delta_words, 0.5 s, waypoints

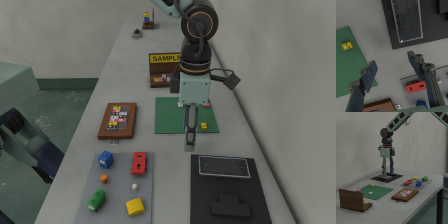R 56 396 437, 0 100 0, -4 0 -100, 73. Camera 1272, 0 60 80, 100 0 0

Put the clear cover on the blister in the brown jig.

R right 82 down 12 near 60 cw 2
